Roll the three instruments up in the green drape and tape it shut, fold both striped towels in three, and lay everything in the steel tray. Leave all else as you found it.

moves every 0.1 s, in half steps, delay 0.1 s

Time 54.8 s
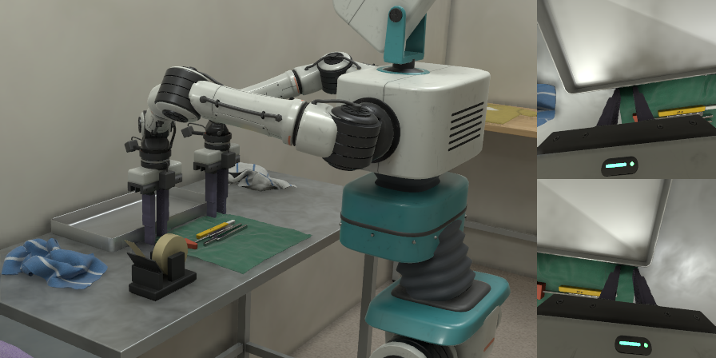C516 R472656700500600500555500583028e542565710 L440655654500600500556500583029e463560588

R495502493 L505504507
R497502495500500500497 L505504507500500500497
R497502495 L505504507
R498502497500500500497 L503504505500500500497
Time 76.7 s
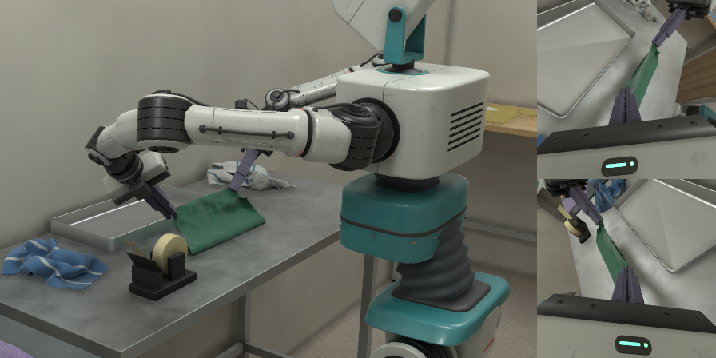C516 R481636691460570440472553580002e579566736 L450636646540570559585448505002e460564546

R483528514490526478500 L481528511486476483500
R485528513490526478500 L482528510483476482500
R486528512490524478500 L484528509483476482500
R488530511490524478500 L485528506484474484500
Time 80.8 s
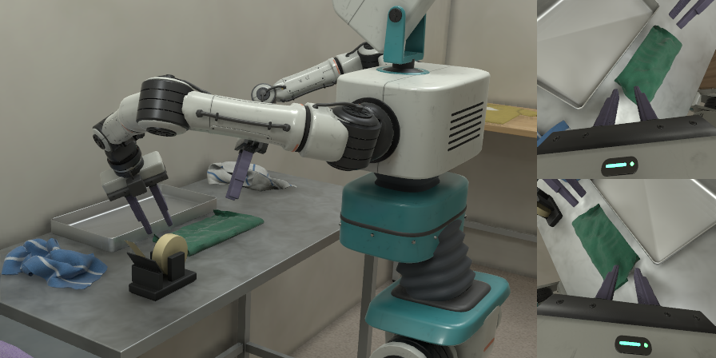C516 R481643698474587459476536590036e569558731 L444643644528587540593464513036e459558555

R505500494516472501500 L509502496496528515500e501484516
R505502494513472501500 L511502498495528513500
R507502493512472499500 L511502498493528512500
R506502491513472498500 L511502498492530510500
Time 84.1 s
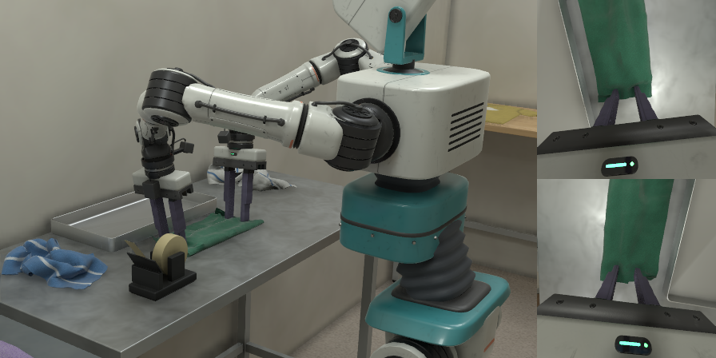C516 R485655691498598482417509556036e552558720 L452655643516598508583491445036e459558571

R502502499 L503502498501500502500
R503502498501500502500
R503502498 L503502498500500500497
R502502499500500500497 L503502498
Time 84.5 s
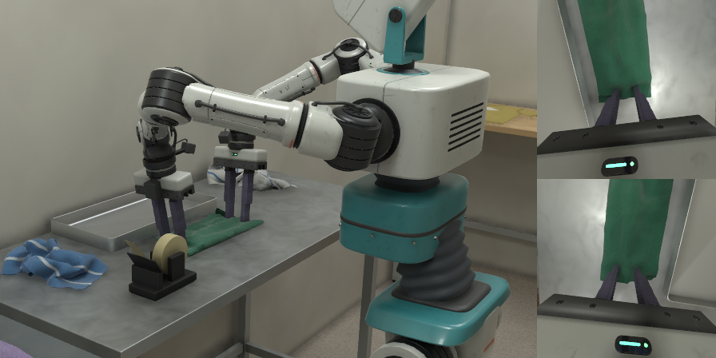C516 R485655691498598483417508555033e553557720 L452655643515599509583492445033e459558571

R502502499500500500500 L503502498501500502497
R503502498501500502497
R503502498 L503502498500500500497
R502502499501500502497 L503502498500500500500
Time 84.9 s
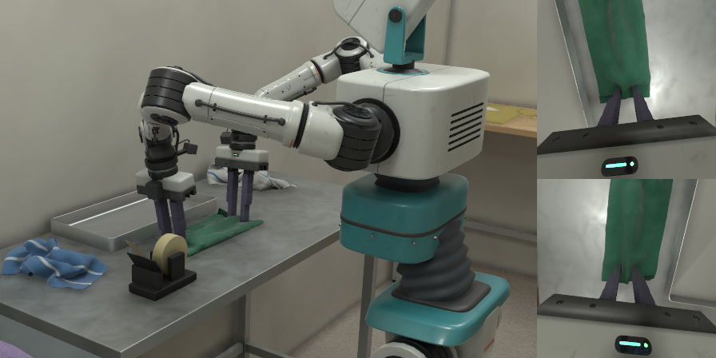C516 R485655690497599483417507556027e553557720 L453655643514599509583494445027e459557570

R502502499 L502502499501500502497
R503500498500500500497 L502502499
R503500498 L503502498502500499497
R502502499500500500497
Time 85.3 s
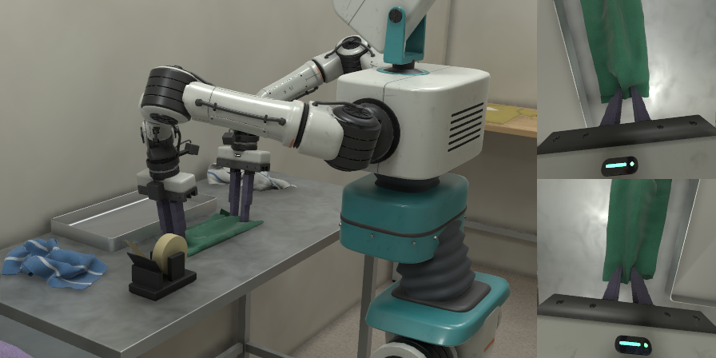C516 R486655690496599484417506556021e554556720 L453655642513599510583495445021e459557569

L502502499500500500497
R500500500500500500497 L500502500
L500502500500500500497
R500500500500500500497
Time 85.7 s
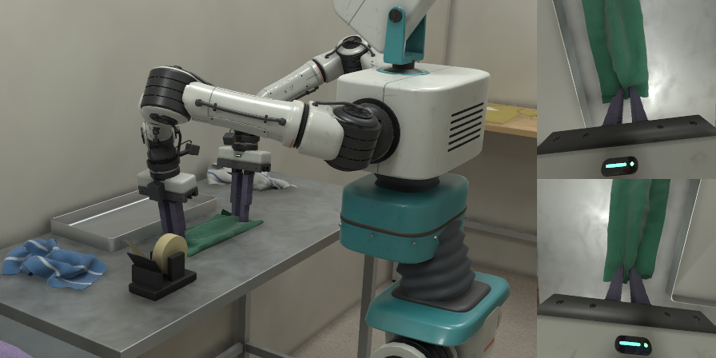C516 R486655690496599484417505556015e554556721 L454655642513599510583495445015e459557568

L500502500500500500497
R498500501500500500494 L500502500500500500494
R498502501500500500494
R500502500
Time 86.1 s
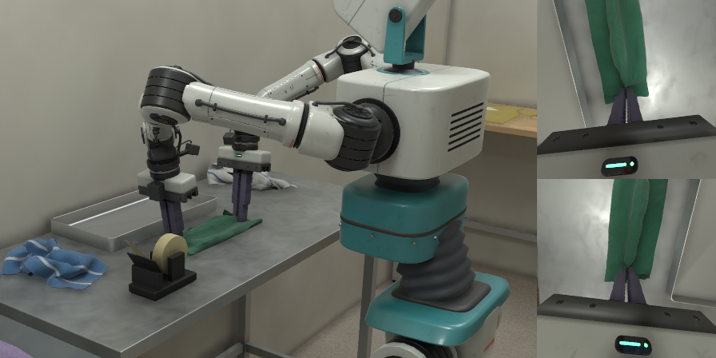C516 R486655690496599484417505556005e554556721 L454655642513599511583495445004e459557568

hold
hold
R502496499501500502490 L500496500
R502488499 L502490499501500502500
R503484498501500504500 L504482499504500502500
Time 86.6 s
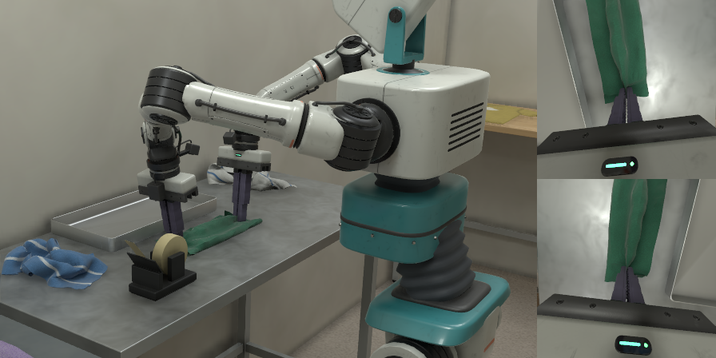C516 R486654690495599484417505556003e554555721 L454654642513599511583495445004e459557568

R505478494502500506500 L506476498505500504500
R507474493503500508500 L508472497506500505500
R507474493503500508500 L510474493506500505500
R510476493503500505500 L512478492503500505500
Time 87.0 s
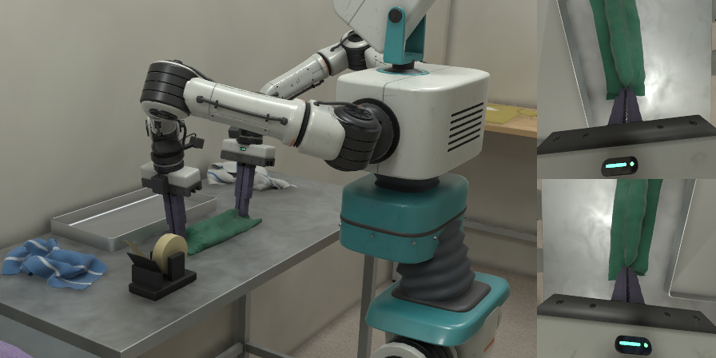C516 R487650689491599486417500556002e557551722 L455650641510599514583500444003e460553564

R513478491503500505500 L513480491503500505500
R515482490503500505500 L515482490503500505500
R516482489503500505500e515470497 L516482489503500505500e503492476
R518484488505500507500 L516486489505500507500e502498472
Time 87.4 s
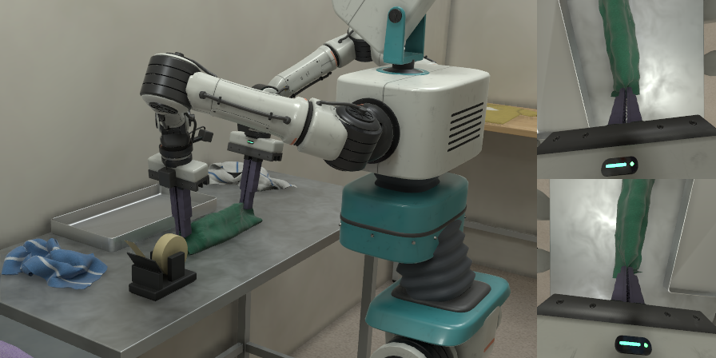C516 R490645687487598488417496556002e561546722 L458646640506598517583504445003e461550559

R519488489505500507500 L518488488505500507500e502500472
R519492489503500505500 L519490489505500507500e504498473
R516494489503500505500e515494507 L518492490503500505500
R513494491e512506511 L513494491502500503500
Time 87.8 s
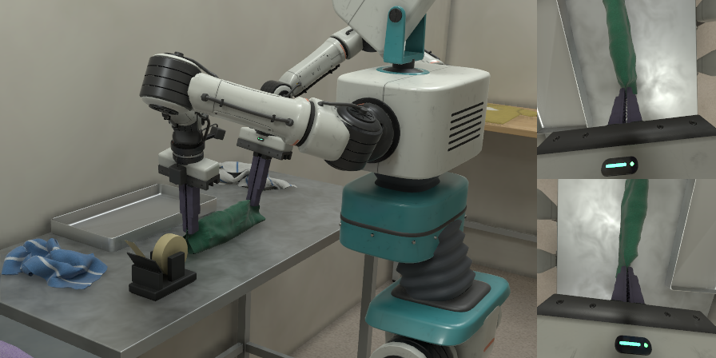C516 R494642684482598492417489555002e564540722 L462642637500598521583511445003e462549553

R508496494502500503500e510504508 L508496494
R503498498
L502500499500500500500
R500500500
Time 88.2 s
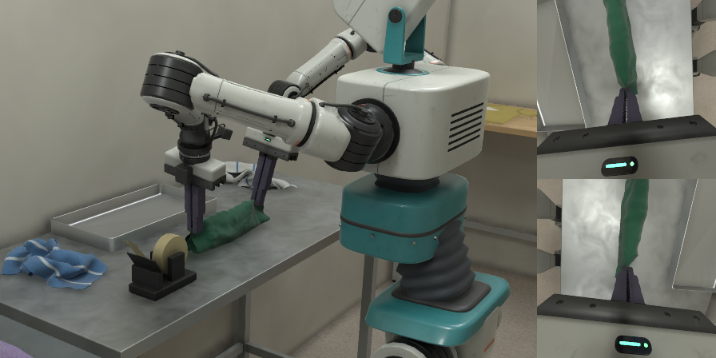C516 R496641683479598493418486555002e566540723 L464642636499598522583513445003e462549551

hold
hold
hold
hold
R503502498501500502500 L503502498502500503500
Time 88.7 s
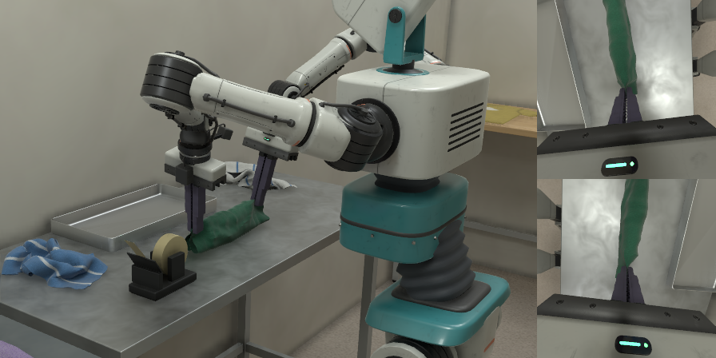C516 R496641683479598493418486555002e566540723 L464642636499598522583513445003e462549551

R509504496503500505500 L507504493503500505500e499512488
R513508494506500508500e506494501 L510508490505500507500e499516481
R514510493507500510500e505500504 L514512488507500510500e501516480
R516514491507500510500e503504505 L514512488505500511500e501516480
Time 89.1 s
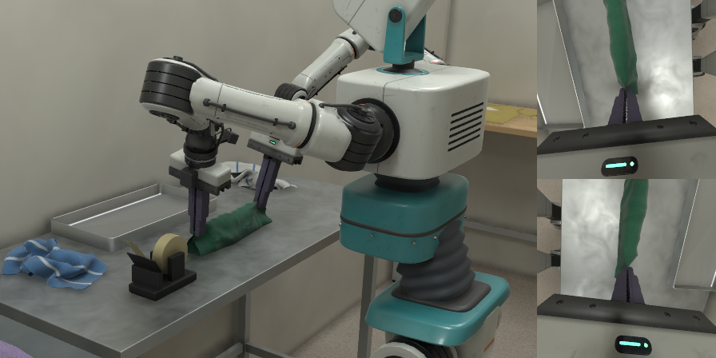C516 R498643682475597496419481555002e567539723 L466643634494597525582519446003e462550548

R516512489507500510500e502506503 L515512490507500510500e499518481
R516512489506500508500e501508504 L515514490507500510500e500520483
R515512490507500510500e499512506 L515512490507500510500e499520484
R514514493507500510500e497516507 L515512490507500510500
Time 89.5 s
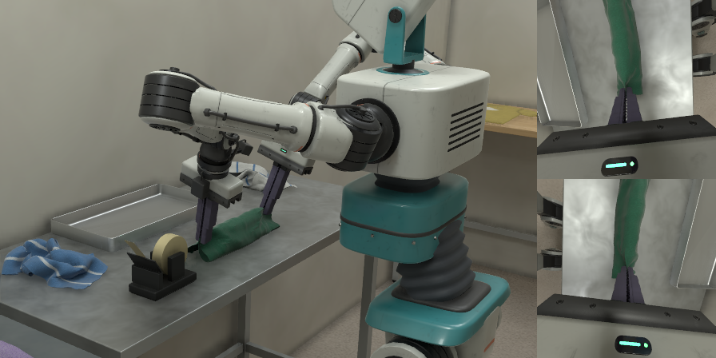C516 R501645680469595500420473554002e567540724 L469645632487595529580527447003e462554544

R513514491507500510500e496522508 L515514490507500510500
R515514490507500510500e493520505 L515516490506500508500
R515514490506500508500e491514501 L515514490506500508500
R514514493505498507500 L513512491505500507500
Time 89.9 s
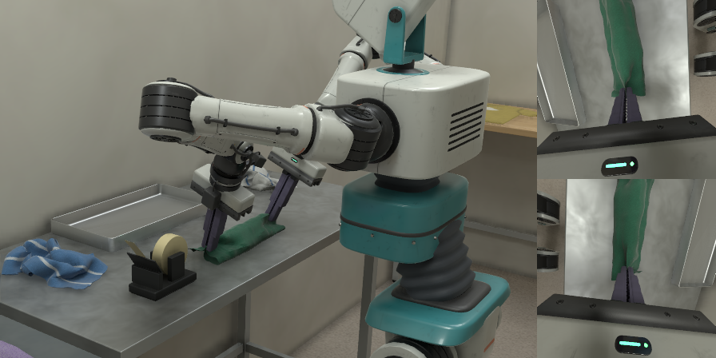C516 R505649677460592506423463552002e566545725 L472649630480592534577537448003e462558541

R512512492505498507500 L513512494505500507500e498524494
R508508494503500505500 L509510496503500505500e499528491
R507506495502500503500 L507506495502500503500e500520493
Le501510497
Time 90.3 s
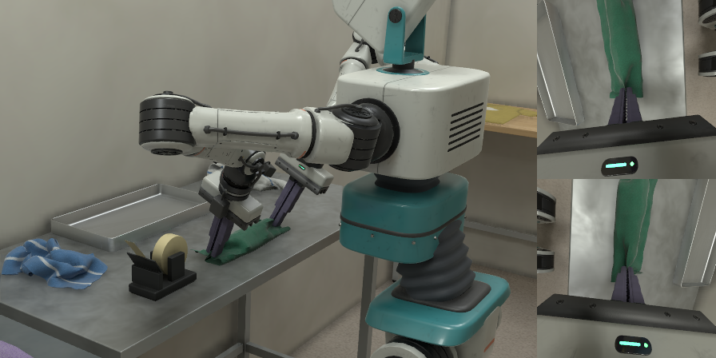C516 R507651676457590508424459550002e564548726 L475651628476590537576541450003e462563540

R502502499
hold
hold
R495490503501500502500 L497492502
R490478507 L490480507501500502500
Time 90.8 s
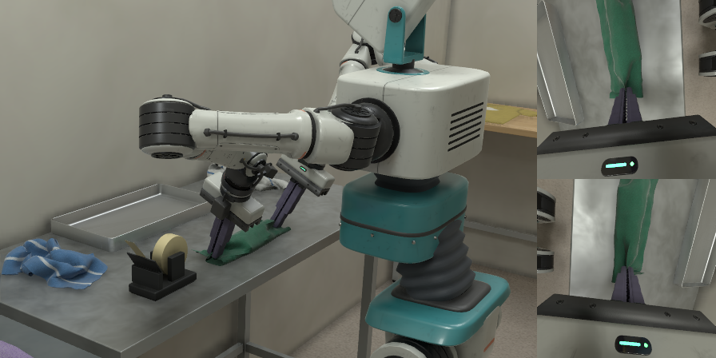C516 R507651675456589508424458550002e564548726 L475651628475589538576542450003e462564539

R482470510502500503500 L482470512503500505500
R474466515505500507500 L475466517503500505500
R467470523507502510500e507480495 L467468523506500508500
R460474527508502512500 L462474526509500513500
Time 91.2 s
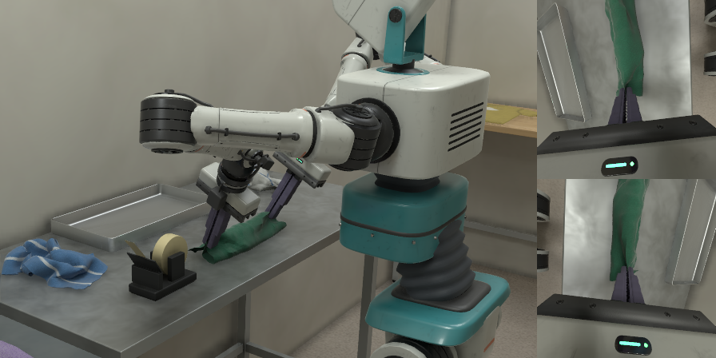C516 R504645678453588510425455549002e566545725 L471646630473588539575545451003e462562538

R459480528509500513500 L459480528509500516500
R457484529510500515500 L457486529507500514500
R455490531510500515500 L455490531510500515500e496500508
R456494528511500516500 L454494529511500516500
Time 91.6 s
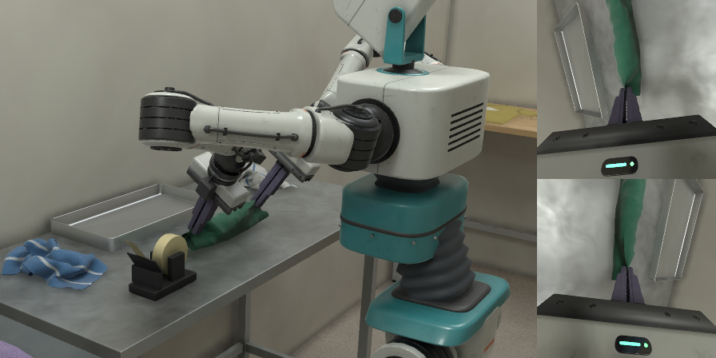C516 R495641684445582516431445546002e566544725 L462641637464582544569555454003e462562540

R457498529512500518500e494530509 L456498528511500516500
R457500529510500518500e500542514 L457498529511500516500
R459498528509500516500e498540511 L460498527510500515500
R464498525510500515500e493526505 L465500524509500513500
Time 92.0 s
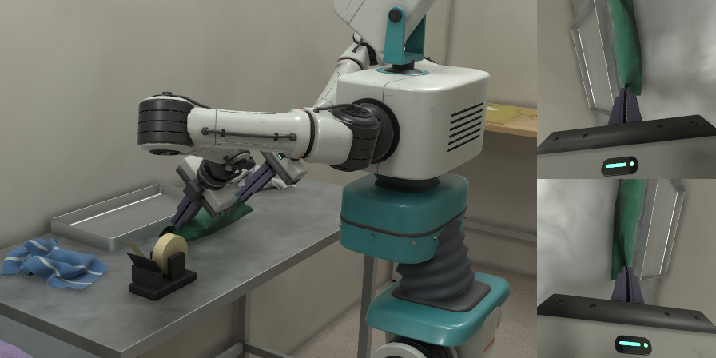C516 R485640690436573522438433541002e565550727 L452640643455573551562567459003e461564542

R474500518508500512500 L472502516508500512500
R482502512506500508500 L481502511506500508500
R490500507 L490498507
hold
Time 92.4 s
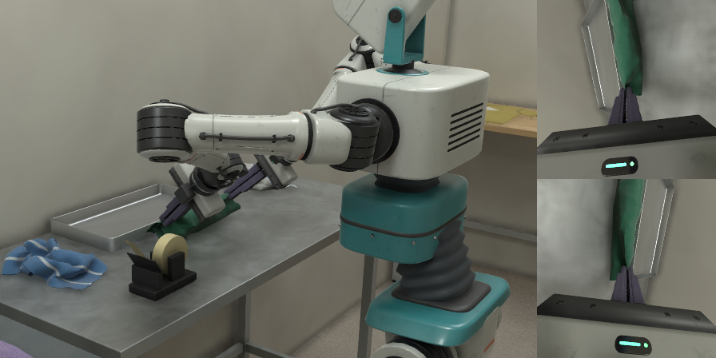C516 R478640695430566526444426537002e564555727 L446641647449566555556574462003e460567544

hold
hold
hold
hold
